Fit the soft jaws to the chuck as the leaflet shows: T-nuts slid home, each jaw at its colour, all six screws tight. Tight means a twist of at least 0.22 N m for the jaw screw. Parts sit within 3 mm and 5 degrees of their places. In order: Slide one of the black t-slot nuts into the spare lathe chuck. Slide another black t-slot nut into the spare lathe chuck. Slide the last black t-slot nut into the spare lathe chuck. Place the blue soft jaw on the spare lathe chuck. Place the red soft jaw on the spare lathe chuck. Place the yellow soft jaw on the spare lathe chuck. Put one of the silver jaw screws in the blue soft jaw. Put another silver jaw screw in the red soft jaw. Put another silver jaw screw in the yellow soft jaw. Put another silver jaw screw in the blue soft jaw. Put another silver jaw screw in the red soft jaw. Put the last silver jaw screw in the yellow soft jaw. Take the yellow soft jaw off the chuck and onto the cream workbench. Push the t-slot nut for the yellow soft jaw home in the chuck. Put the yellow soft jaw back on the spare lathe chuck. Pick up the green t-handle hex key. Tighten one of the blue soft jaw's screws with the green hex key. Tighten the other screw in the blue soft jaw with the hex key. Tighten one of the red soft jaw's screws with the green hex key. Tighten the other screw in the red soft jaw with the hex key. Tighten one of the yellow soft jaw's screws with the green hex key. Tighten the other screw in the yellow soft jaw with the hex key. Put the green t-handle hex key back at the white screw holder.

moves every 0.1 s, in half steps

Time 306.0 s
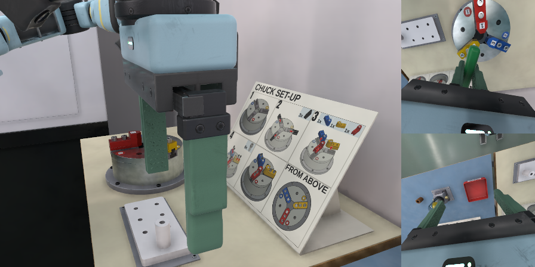C518 R498532306500600500463500593110e453473244 L473544462500600500503500600017e406489501

L498486500500454500500e497484496
L500496500498408500500e497484496
L500498500498388500500
L500500500498386500500
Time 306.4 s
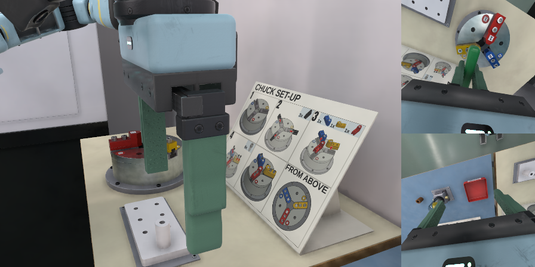C518 R498532306500600500463500593110e453473244 L472543462500600500439500579017e406486500

L500498500500386500500e498488498
L500498500500384500500
L500500498498384500500e499486496
L502500498498386500500
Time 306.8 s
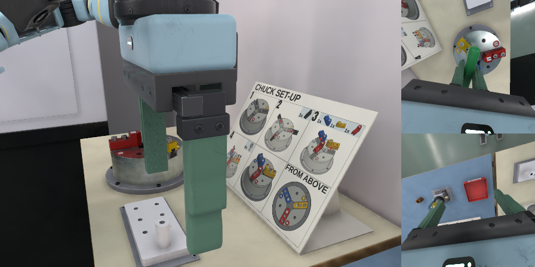C518 R498532306500600500463500593110e453473244 L473543462500600500400500503017e405483500

L502500500500386500500
L500500500500384500500e499486496
L500498500498384500500
L500498500498384500500
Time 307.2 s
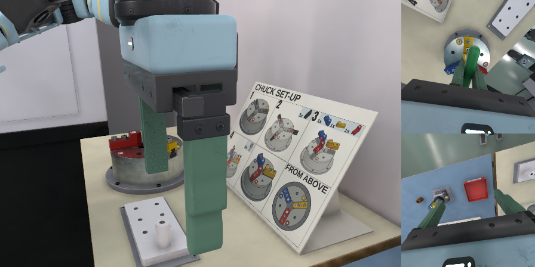C518 R498532306500600500463500593110e453473244 L473543462500600500435500424017e405481499

L500498500500384500500e499480492
L500500500500386500500
L502498500500386500500
L500502500498384500500e501484494
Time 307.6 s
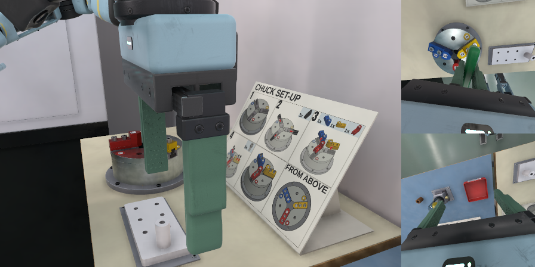C518 R498532306500600500463500593110e453473244 L473543462500600500517500401017e405477498

L500500500498384500500
L500498500498384500500
L502496500500384500500
L500500500500384502500e500476488
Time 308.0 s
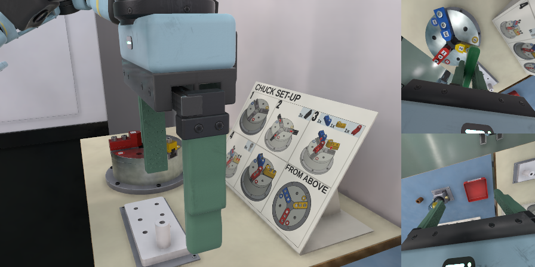C518 R497532306500600500463500593110e453473243 L473543462500600500587500451017e405474496

L500500502498384500500
L500500502498386500500
L498504500498386502500
L500504500500392500500e502476486
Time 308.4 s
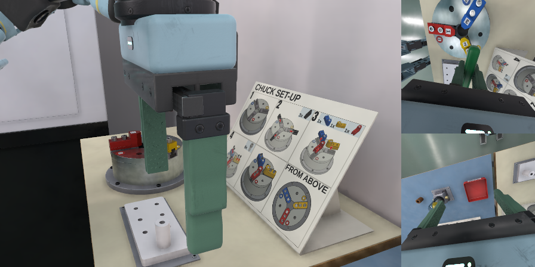C518 R498532306500600500463500593110e453473244 L473543462500600500593500536017e405470494

L500504500500434500500
L500504498500478500500
L500508500
L500508502
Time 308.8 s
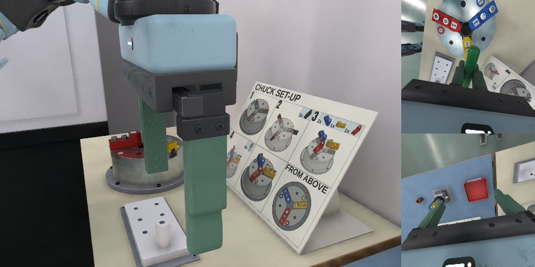C518 R498532306500600500463500593110e453473244 L473545462500600500585500553017e405468493

L500504502500500500500
hold
L500500500
hold
L500500500502508500500
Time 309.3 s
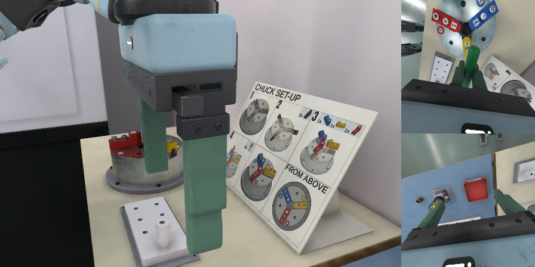C518 R498532306500600500463500593110e453473244 L473545462500600500585500553017e405468493

L500500500502548500500
L500500502502592500500
L500500502500612500500
L500500502502616500500e500518510
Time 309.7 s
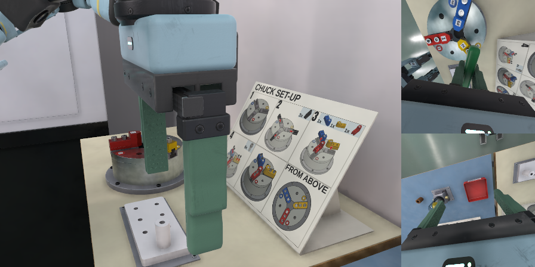C518 R498532306500600500463500593110e453473244 L473545462500600500599500487017e405472495

L500500500502616500500
L500500500502614500500
L500500500502614500500e499514506
L500500500502616500500
